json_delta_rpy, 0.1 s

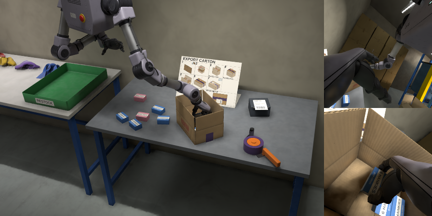R 289 -536 859, -12 16 -98, 90 -40 -17, 72, tips 15 4 124, 24 90 125, 5 91 125, -12 43 56, -28 40 51. L 111 15 1224, -75 -64 -18, -53 74 -42, 96, tips 15 12 123, 26 -104 125, 5 -107 125, -16 -107 121, -40 -102 103. Base. Camera -1082 -1625 2043, 59 61 -54, 69 -72 -7

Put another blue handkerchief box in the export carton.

{"right": {"position": {"x": -1.4, "y": -2.0, "z": -11.8}, "grip": 0.59}}
